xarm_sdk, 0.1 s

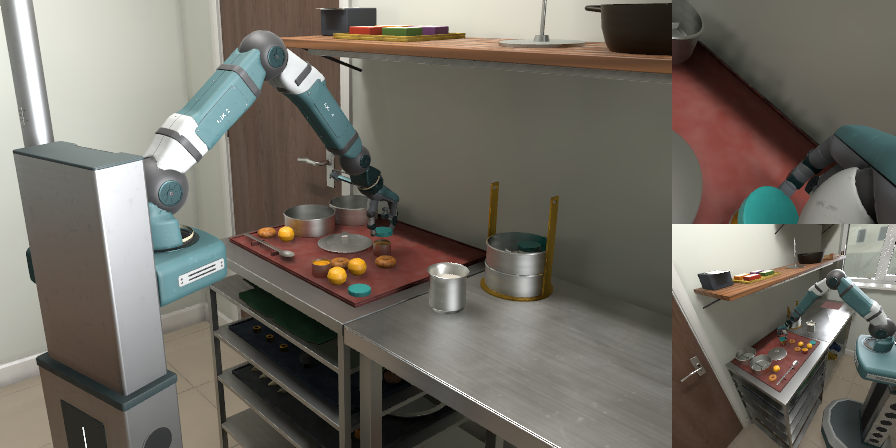R 671 -113 80, 1 5 -100, 96 -27 -1, 30, tips 15 16 124, 15 78 125, 6 45 63. Base. Camera -692 -980 636, 76 57 -32, 59 -80 -2
arm.set_servo_cartesian([670.9, -112.7, 80.0, -179.7, -2.8, 74.1])
arm.set_gripper_position(269)
arm.move_thumb(14.8, 16.0, 123.9)
arm.move_index(15.0, 78.0, 125.5)
arm.move_middle(6.4, 44.8, 63.0)
base.move(0.0, 0.0, 0.0)

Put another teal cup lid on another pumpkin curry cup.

arm.set_servo_cartesian([670.2, -112.7, 75.9, -179.8, -3.0, 74.0])
arm.set_gripper_position(136)
arm.move_thumb(15.1, 26.6, 122.4)
arm.move_index(16.0, 67.3, 123.7)
arm.move_middle(6.4, 44.3, 63.7)
